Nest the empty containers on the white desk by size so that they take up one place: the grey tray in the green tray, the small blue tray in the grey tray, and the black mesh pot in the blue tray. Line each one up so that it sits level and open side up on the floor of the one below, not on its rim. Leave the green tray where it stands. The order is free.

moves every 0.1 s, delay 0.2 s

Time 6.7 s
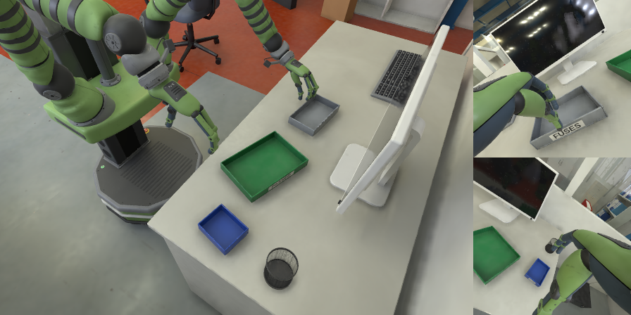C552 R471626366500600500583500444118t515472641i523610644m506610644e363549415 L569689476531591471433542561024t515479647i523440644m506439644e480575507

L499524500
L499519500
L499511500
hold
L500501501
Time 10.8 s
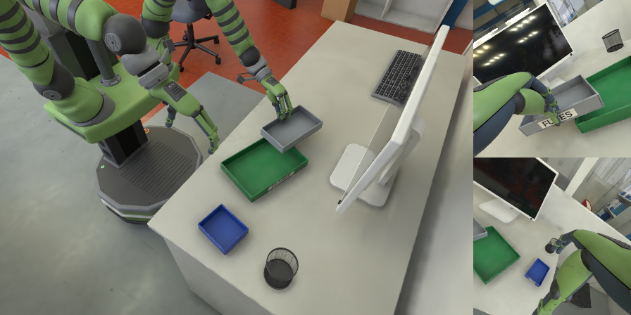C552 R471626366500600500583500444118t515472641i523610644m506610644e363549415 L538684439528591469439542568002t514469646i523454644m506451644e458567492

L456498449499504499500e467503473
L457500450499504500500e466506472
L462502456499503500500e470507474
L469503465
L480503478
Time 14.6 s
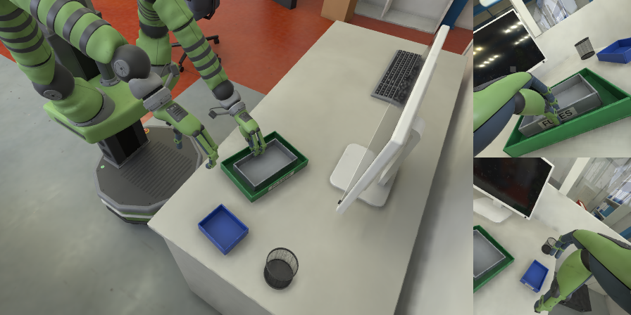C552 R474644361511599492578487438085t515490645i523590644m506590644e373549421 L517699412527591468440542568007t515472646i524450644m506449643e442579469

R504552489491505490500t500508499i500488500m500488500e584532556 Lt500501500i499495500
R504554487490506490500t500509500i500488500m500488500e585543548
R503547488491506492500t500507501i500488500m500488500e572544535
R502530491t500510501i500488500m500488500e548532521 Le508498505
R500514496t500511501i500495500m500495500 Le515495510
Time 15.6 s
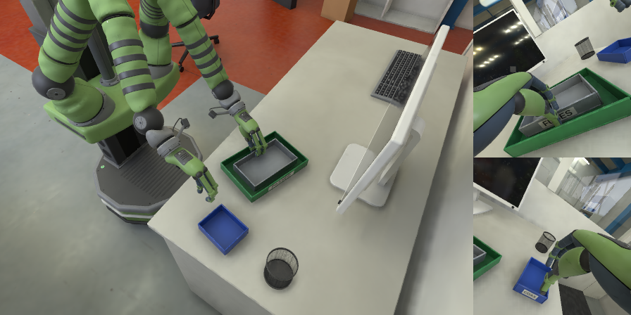C552 R477676353526593474566464435031t515515647i523560644m506561644e418571446 L517698413527591468440542568018t515475646i523442644m506442644e447576474

R500523497t500499500i500501500 L493456507502501501500
R500511499499501499500t500509500i499496498m500498499 L489450514503501502500
Rt501518500i498490496m500495498 L482448522505501504500
Rt501522499i498488495m500493498 L478451529506501505500
Rt500495499i501506502m500503501 L474453533507501506500
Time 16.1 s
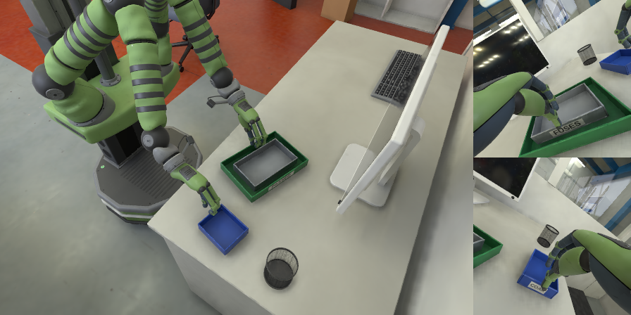C552 R478688351528592472564460434020t515523647i523557642m506559642e427580446 L515683415526592470440540569018t515475646i523442644m506442644e443563488

R499499501m500505502 L472455535507501506500
Rm500505502 L471456536508501506500
L472459534508501506500
L476465529507502506500
L482473522505501505500
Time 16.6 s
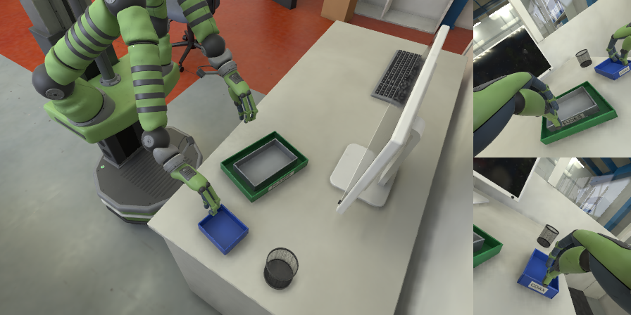C552 R478688351528592471564460434022t515523647i523560643m506560643e427581446 L504665429519596478438529573018t515475646i523442644m506442644e434549512

L489484514
L494492507
L497497503501500500500
hold
hold
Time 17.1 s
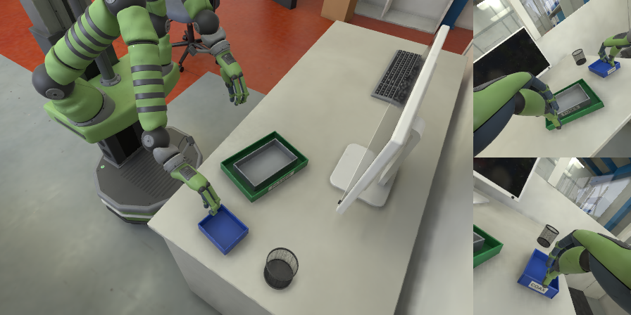C552 R478688351528592471564460434023t515523647i523560643m506560643e427581446 L498657436513598483438521575018t515475646i523442644m506442644e431546522

hold
hold
L499499500
R499498501
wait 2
L499499500
R499499500
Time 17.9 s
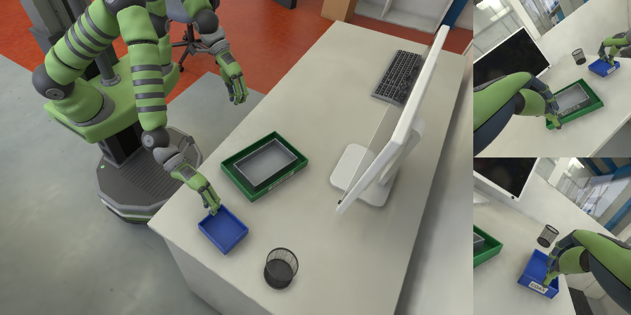C552 R478688351528592471564460434023t515523647i523560643m506560643e427580446 L498657436514598484438521575018t515475646i523442644m506442644e431546522

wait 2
R499505499
R500514498500499500500
R500522498
R500526499 L499499500
R500524500
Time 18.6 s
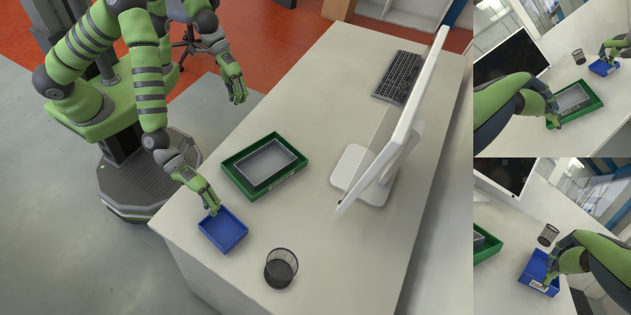C552 R478692350528592471564460435023t515523647i523560643m506560643e429583445 L498657436514598484438521575018t515475646i523442644m506442644e430546522

R499520500e513519499
R499513500
hold
hold
hold
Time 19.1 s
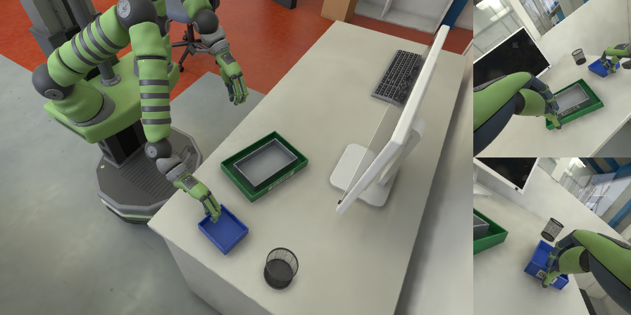C552 R478699350528592471564460435023t515523647i523560643m506560643e433589444 L498656436514598484438521575018t515475646i523442644m506442644e430546522

hold
Rt500505500i500496500m500496500
hold
Rt500505500i500496500m500495500
Rt500504499i500496500m500495500
Rt500504499i500496500m500495500
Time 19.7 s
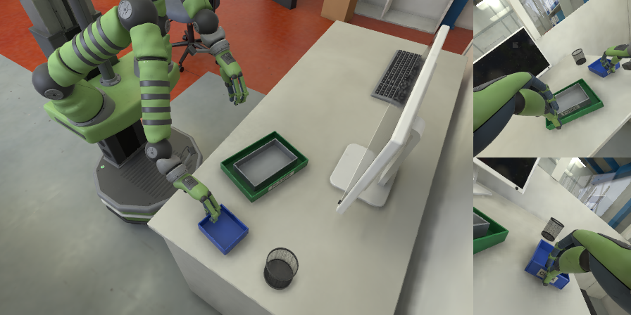C552 R478699350528592471564460435014t515527647i523556643m506556643e433589444 L498656436514598484438521575018t515475646i523442644m506442644e430546522

Rt500505499i500496500m500495500
Rt499505499i500496500m500495500
Rt499500500i500495500m500501500
Rt500502500i500499499m500499499
Rt500507500i499497498m500497498
Rt501512499i498496497m500496498
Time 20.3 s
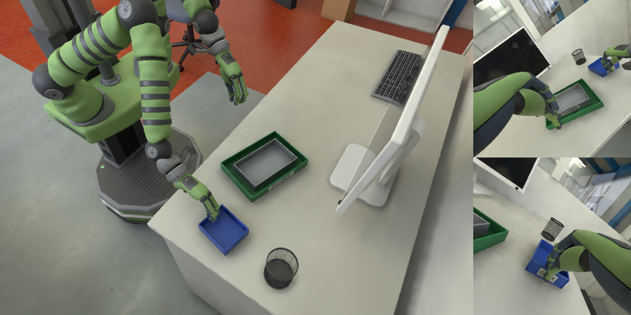C552 R478699350528592471564460435004t515532646i524551644m506552644e433589444 L498656436514598484438521575018t515475646i523442644m506442644e430546522

Rt501513499i499495498
hold
Rt501511499i499494498m500496498
hold
hold
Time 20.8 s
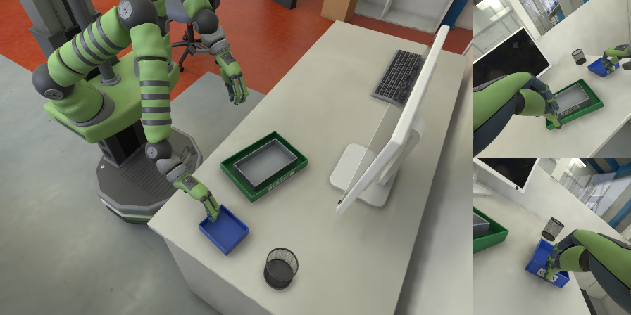C552 R478700350528592472565460435002t515534646i523551643m506551644e433589444 L498656436514598484438521575018t515475646i523442644m506442644e430546522

R499493501
R500486501
R502474504500496500500
R506466508500491500500
R510466513500485500500e475467487
R513473517500480499500e477472482
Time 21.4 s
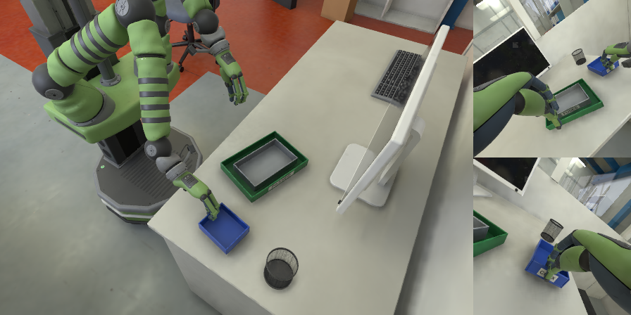C552 R479695351528592472566460436002t515534646i523551644m507551644e429583443 L498657436514598484438521575018t515475646i523442644m506442644e430546522

R516483520500477500500e481480477
R517490521500475499500e485486474
R518493522500474500500e488491474
R517495522500474499500e491494474
R518496522501474500500e494497476
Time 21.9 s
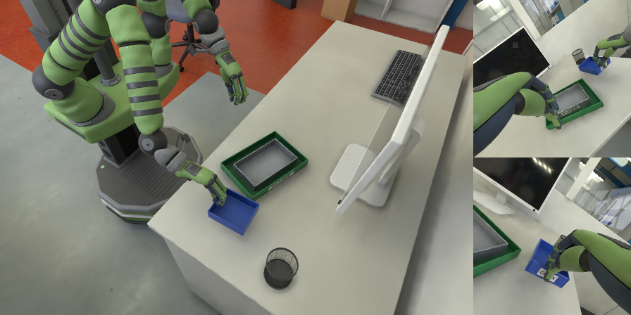C552 R485687359535592481581460457002t515534646i523551644m507551644e422575435 L498657436514598484438521575018t515475646i523442644m506442644e430546522

R518496522501475500500
R518496522501475500500
R518496522500475499500
R518496521500474499500
R519496522500474499500e506511485
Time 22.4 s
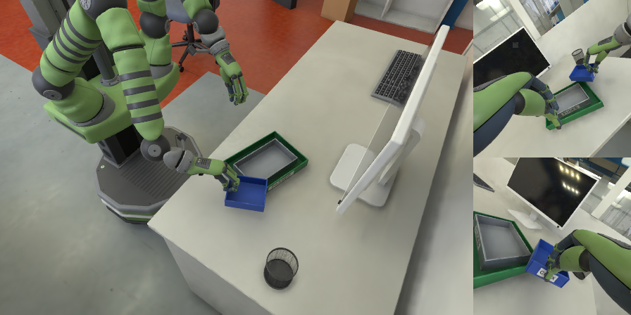C552 R493685368539592495591461488002t515534646i523551644m507551644e420575427 L498656436514598484438521575018t515475646i523442644m506442644e430546522

R519496521500474500500t502511499m499495498
R519497522500475500500
R519497522501475500500
R520497523501475500500
R521498525501475500500
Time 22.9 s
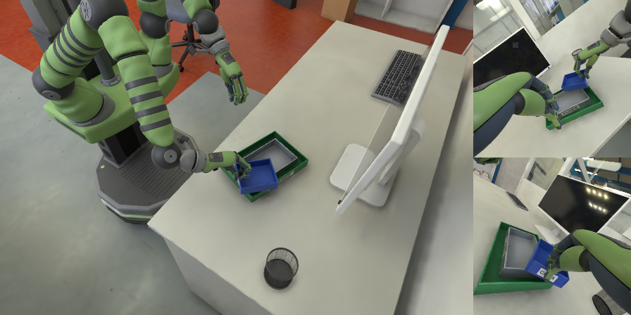C552 R501684377539592508590461521002t515534646i523551644m506551644e422579422 L498656436514598484438521575018t515475646i523442644m506442644e430546522

R523499526500475500500e517524494
R523502526500478499500e518525497
R521504524500482499500
R514503517500489499500
hold
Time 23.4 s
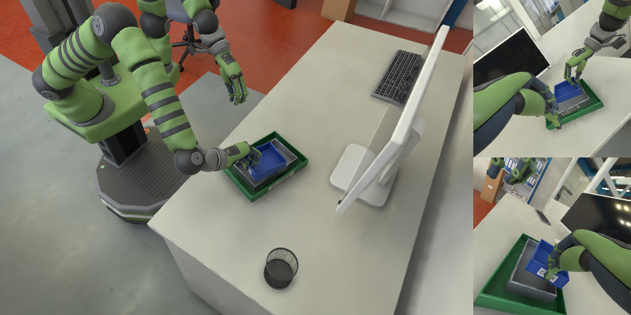C552 R510685388533592521578461549002t515534646i523551644m506551644e428587420 L498656436514598484438521575018t515475646i523442644m506442644e430546522

hold
hold
hold
R500502501500499499500
R500505502500498499500
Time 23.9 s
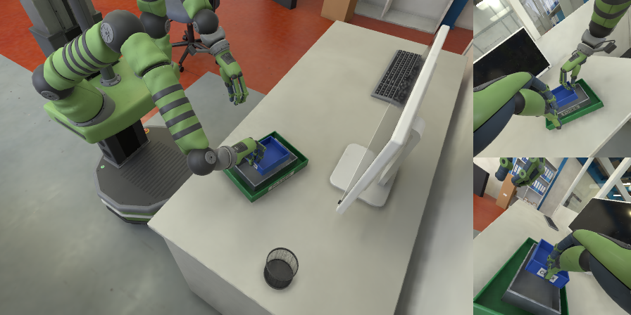C552 R513685391532592523574460554002t515534646i523551644m506551644e429589420 L498656436514598484438521576018t515475646i523442644m506442644e430546522

R500510502
R500514502500499499500
R499518501
R499520500
R499520500
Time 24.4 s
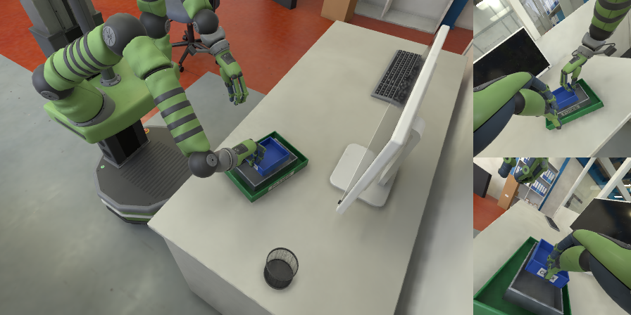C552 R513689392533592524573460556002t515534646i523551644m506551644e431592419 L498656436514598484438521575018t515475646i523442644m506442644e430546522

R499518500
R499514501
R499510501
hold
R499502500
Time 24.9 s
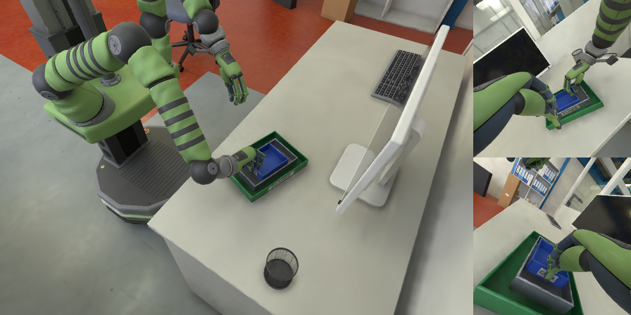C552 R513697392533591524573460556002t515534646i523551644m506551644e433596417 L498656436514598484438521575018t515475646i523442644m506442644e430546522

hold
hold
Rt501505500i499497499m500498499
Rt500499500i500499500m500499500
Ri500501500m500501500
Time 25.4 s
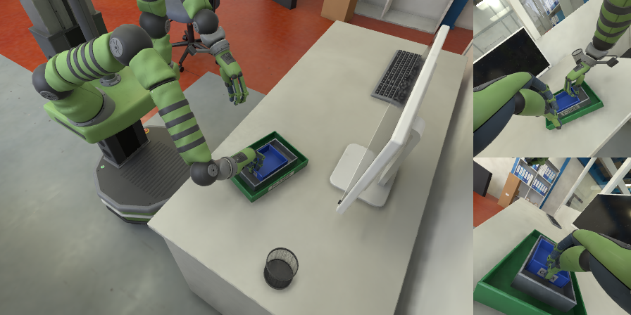C552 R513698392533591524572460556002t515534646i523551644m506551644e433596417 L498656436514598484438521575018t515475646i523442644m506442644e430546522

Rt500498500i500502500m500502500
Rt500498500i500502499m500502499
Rt500497500i500502499m500503499
Rt500492501i500506500m500505500
Rm500504500
Ri500502500m500501500
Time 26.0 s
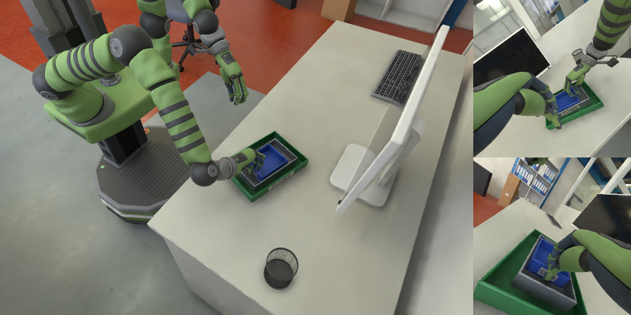C552 R513698391533591524573459556011t515530646i523556643m506556644e433596417 L498656436514598484438521576018t515475646i523442644m506442644e430546522

Ri500499500
R500496501
R499491501
R499481500499500500500t500497500i500503500m500503500
R499470498e493485507
R500461488499504500500e490481505
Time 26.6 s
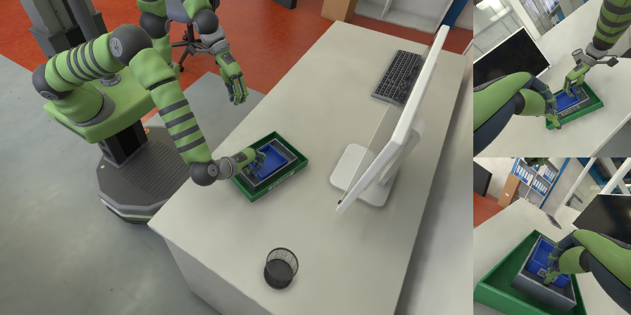C552 R513696392533591524573459556018t515525647i523558644m506557644e432595417 L498656436514598484438521575018t515475646i523442644m506442644e430546522

R501457474500510500500e488480501
R502461458500517500500
R502469445500521500500
R503478438500524501500
R502483435500525501500
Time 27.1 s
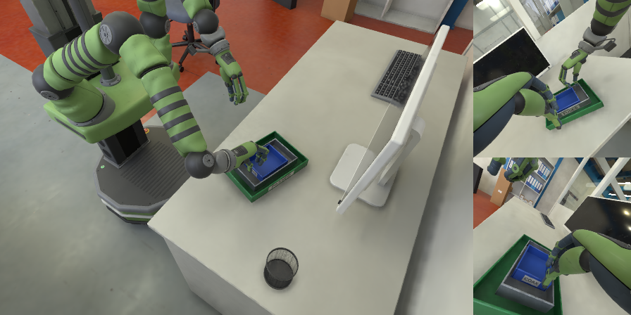C552 R514682382535592519579460547023t515522647i523561644m506560644e428587417 L498656436514598484438521575018t515475646i523442644m506442644e430546522

R503484435500525500500e497503488
R503484435500525500500
R503485435500526500500
R504485435500526500500
R504484435499526500500
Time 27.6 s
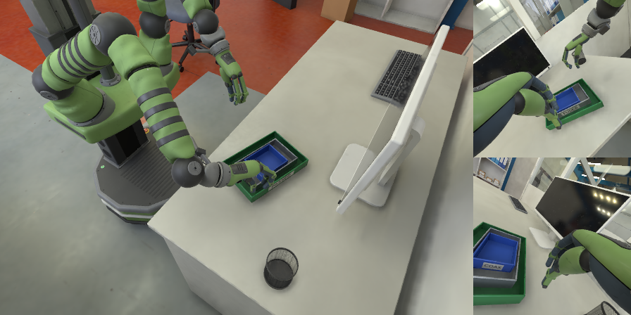C552 R515676356538592507590461518023t515522647i523561644m506560644e426588412 L498657436514598484438521575018t515475646i523442644m506442644e430546522

R504485435499526500500
R504487434499524500500e505518486
R504493433500523500500
R504501437500519500500
R503508447500514500500
